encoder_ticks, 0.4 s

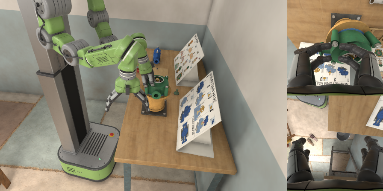R joints 24 -22 91 47 111 158 72, 445 -361 307, 0 -1 -100, 96 28 0, 126, tips 18 -82 142, 18 82 142, -18 82 142, -18 -82 142. L joints -38 3 28 88 117 134 83, 482 -47 218, 31 5 -95, -17 99 0, 16, tips 18 16 131, 18 -16 131, -18 -15 130, -18 16 130. Torso joints 831. Base. Camera 619 -922 836, -15 77 -62, 97 23 5
2317,1801,3084,2585,3310,3841,2863,126,18,-82,142,18,82,142,-18,82,142,-18,-82,142,1613,2085,2364,3044,3376,3571,2998,16,18,16,131,18,-16,131,-18,-15,130,-18,16,130,831,0,0,2048

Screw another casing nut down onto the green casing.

2317,1801,3085,2585,3310,3842,2863,126,18,-83,141,18,82,142,-18,82,142,-18,-82,142,1591,2176,2349,2918,3138,3789,3349,5,18,10,131,18,-11,131,-18,-10,130,-18,11,130,831,0,0,2048
